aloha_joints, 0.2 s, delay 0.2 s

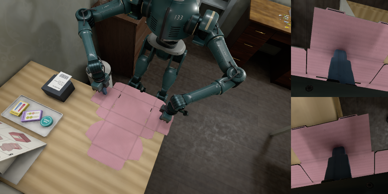R joints 81 38 -96 83 -91 69 -47, 527 -170 816, 4 17 -98, -100 -3 -5, 0. L joints 82 44 -98 88 -90 68 -45, 511 207 816, 4 -16 -99, 100 4 4, 0. Torso joints 352. Base. Camera 900 179 1632, -49 -12 -86, -43 90 12
[1.434, 0.776, -1.710, 1.537, -1.567, 1.191, -0.785, 0.00, 1.410, 0.664, -1.668, 1.457, -1.583, 1.208, -0.820, 0.00, 0.352, 0.000, 0.000, 0.000]

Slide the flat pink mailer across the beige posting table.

[1.456, 0.750, -1.700, 1.554, -1.548, 1.229, -0.752, 0.36, 1.408, 0.685, -1.643, 1.465, -1.530, 1.218, -0.856, 0.00, 0.352, 0.000, 0.000, 0.000]
